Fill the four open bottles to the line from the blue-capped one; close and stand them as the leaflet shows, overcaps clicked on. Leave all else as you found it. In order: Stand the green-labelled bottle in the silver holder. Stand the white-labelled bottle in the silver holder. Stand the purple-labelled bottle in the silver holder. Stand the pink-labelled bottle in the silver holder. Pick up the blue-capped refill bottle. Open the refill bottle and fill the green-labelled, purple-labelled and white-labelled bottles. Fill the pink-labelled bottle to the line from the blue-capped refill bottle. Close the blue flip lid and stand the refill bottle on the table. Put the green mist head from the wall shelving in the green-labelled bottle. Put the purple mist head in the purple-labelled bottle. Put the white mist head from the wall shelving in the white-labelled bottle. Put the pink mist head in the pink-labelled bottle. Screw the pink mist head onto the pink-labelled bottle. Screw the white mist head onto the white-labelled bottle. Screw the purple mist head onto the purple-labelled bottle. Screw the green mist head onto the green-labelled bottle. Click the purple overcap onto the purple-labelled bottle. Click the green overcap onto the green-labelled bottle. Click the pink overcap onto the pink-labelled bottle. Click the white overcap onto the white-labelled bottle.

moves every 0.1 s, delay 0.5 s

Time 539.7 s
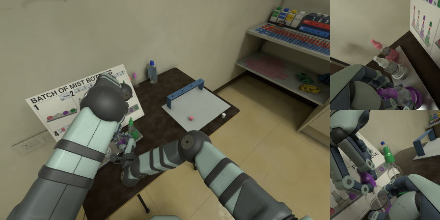C548 R443650341421524556558500581026t513519605i520558605m505558605r492536547e518592299 L443638340504600506550493586014t512474604i520447605m505448604r492464547e464556304 E500548

Lt500497500i500501500m500501500
Lt500501500i500499500m500499500
hold
Lt500500499i500499500m500499500
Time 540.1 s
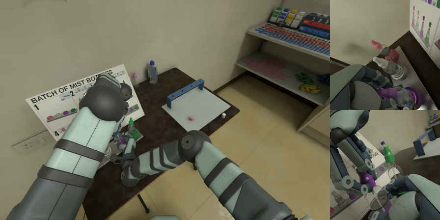C548 R443650341421524556558500581026t513519605i520558605m505558605r492536547e519592299 L443638340504600506550493586014t512474604i520447605m505448604r492464547e464556304 E500548

L501499498t500501500i500499500m500499500
Lt500503500i500496500m500496500
Lt501508500i500493500m500491500r500501503
Lt501508500i500493500m501489500r500501504
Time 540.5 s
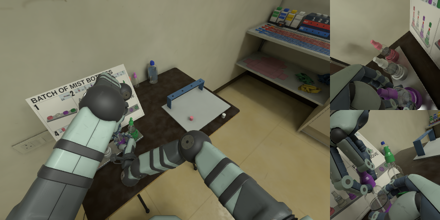C548 R443650341421524556558500581026t513519605i520558605m505558605r492536547e519592299 L443638340504600506550493587017t512475605i520446605m505447605r492464547e464556304 E500548

Li500495500m501494500r500501504
Lr500501504
Lr500501504
hold
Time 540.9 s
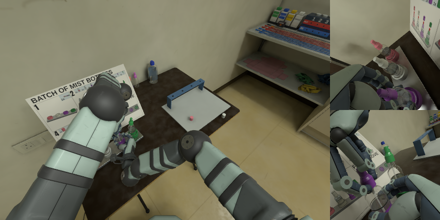C548 R443650341421524556558500581026t513519605i520558605m505558605r492536547e519592299 L443638340504600506550493587022t511478604i520443605m505444605r492464547e464556304 E500548

hold
L501498499r500500501
hold
L500499498500497500500
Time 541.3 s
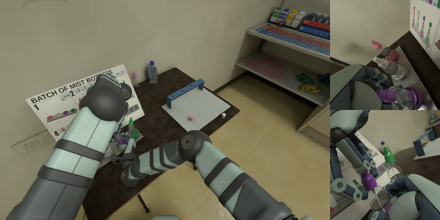C548 R443650341421524556558500582026t513519605i520558605m505558605r492536547e519592299 L443638340504600506550493587036t512484604i520437605m506436605r492465552e464556304 E500548

L500501498499488500500
L500501499498478500500
Rt501527491r500501499 L500500499498466499500
Rt500520494i499491498m500491497 L500499499498457499500
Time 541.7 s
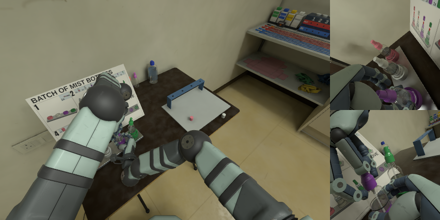C548 R443650341421524556558500582026t513519605i520558605m505558605r492536547e519592299 L443638340504600506550493587036t512485604i520437605m506436605r492466555e464556304 E500548

Rt500521494i499490498m500490497 L500499498498454499500
Rt500522494 L501499498498454499500
Ri498489497 L502499498498453499500
L501499499499453500500
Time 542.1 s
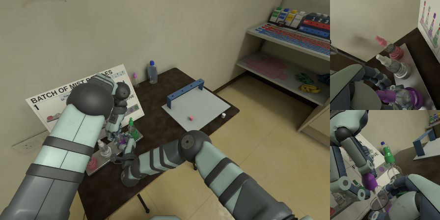C548 R443650341421524556558500582026t513519605i520557605m505558605r492536547e518592299 L443638340503600504534495594036t512485604i520437605m506436605r492466555e454555306 E500548

Rt501522494 L500499499499454500500
L501499499499455500500
L501499499499455500500e476481483
L501499499500454500500
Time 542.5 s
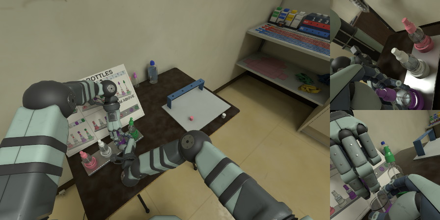C548 R443650341421524556558500582026t513519605i521558606m505558605r492537546e519592299 L443638340501600502469498595036t512485604i520437605m506436605r492466555e434554305 E500548

L500499498501453500500
L500499498501455500500
L500499499501455500500
L501499500501454500500
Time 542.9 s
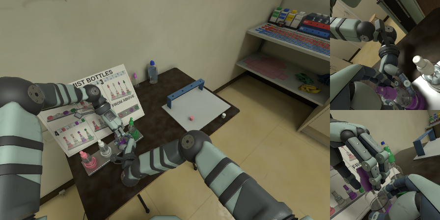C548 R443650341421524556558500582027t512519605i520558605m505558605r492537546e519592299 L443638340500600500411500546036t512485604i520437605m506436605r492466555e420546298 E500548

L501499500501454500500
L500499499501455500500
L500498499501454500500
L501498500501453500500
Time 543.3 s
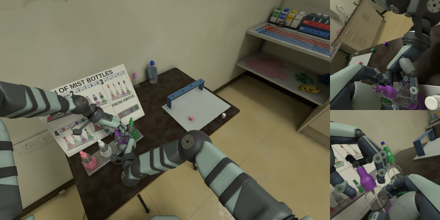C548 R444650341421524556558500582027t512519605i520558605m505558605r492537546e519592299 L443638340500600500401500486036t512485604i520437605m506436605r492466555e414538292 E500548

L502498500501454500500
L502498500501460500500
L502499500501476500500
L501499500
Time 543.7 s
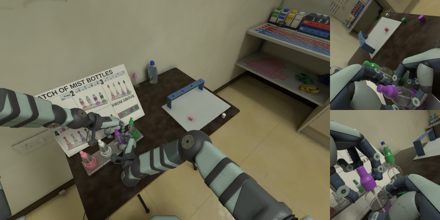C548 R444650341421524556558500582027t512519605i520558605m505558605r492537546e519592299 L443638339500600499432500427036t512485604i520437605m506436605r492466555e412532286 E500548

Rt502525492i499489497m500489496
Rt502527491i499487496m499488495
hold
Rm499487495
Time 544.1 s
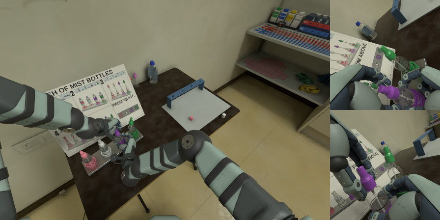C548 R443650341421524556558500582027t512519605i520558605m505558605r492537546e519592299 L443638339500600500491500400036t512485604i520437605m506436605r492466555e424526288 E500548

Rt502527491
hold
hold
hold
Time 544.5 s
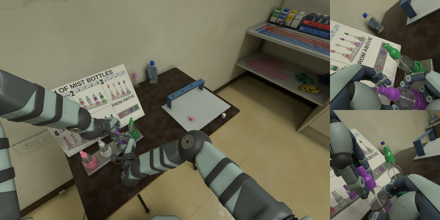C548 R443650341421524556558500582026t512519605i520557605m505558605r492537546e519592299 L443638340500600500499500400036t512485604i520437605m506436605r492466555e426526289 E500548

hold
hold
hold
Lt500497500i500504500m500502500
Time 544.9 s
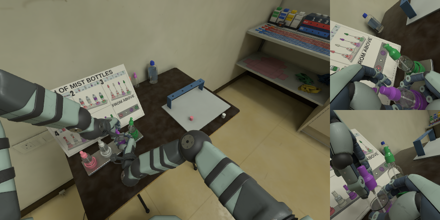C548 R443650341421524556558500582026t512519605i521557605m505558605r492537546e519592299 L443638340500600500499500400036t512485604i520437605m506436605r492466555e426526289 E500548

Lt500495500i500505500m500504500
Li500505500m500504500
Lt500496500i500506500m500504500
Lt500496500i500505500m500504500
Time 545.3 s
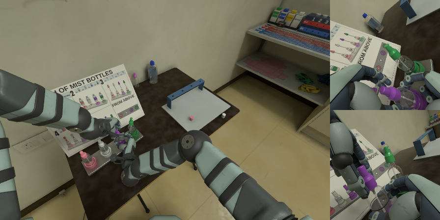C548 R443650341421524556558500582026t512519605i521557605m505558605r492537546e519592299 L443638340500600500499500400036t512485604i520437605m506436605r492466555e426526289 E500548

Li500506500m500504500
Lt500496500i500506500m500504500
Lt500496500i500506500m500504500
Lt500501500i500501499m500504500
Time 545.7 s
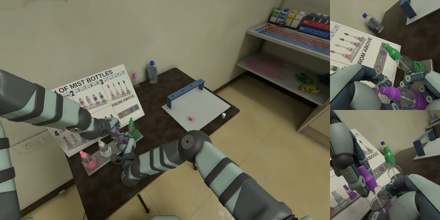C548 R443650341421524556558500582026t512519605i521557605m505558605r492537546e519592299 L443638340500600500499500400028t512481604i520442605m506440605r492466555e426526289 E500548

L501500499m500504500
Lm500504500
Lm500504501
Li499500500m500504500
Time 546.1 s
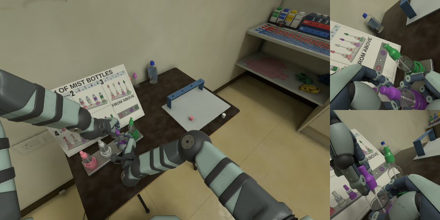C548 R443650341421524556558500582026t512519605i521557605m505558605r492537546e519592299 L443638340500600500499500400019t512478605i520447606m506444605r492466555e426526289 E500548

Lm500505500
Lm500506500
hold
Lt501492498i500503499m499503498
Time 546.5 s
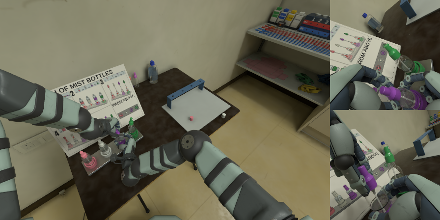C548 R443650341421524556558500582026t512519605i521557605m505558605r492537546e519592299 L443638340500600500499500400018t512479604i520447605m506449605r492466555e426526289 E500548

Lt501486497i500506499m499504497r500500497
L501499499500509500500
L501500499499528500500t501488497i499508498m500504498
L500500499499543500500t502487496i498510496m500505497r500500498
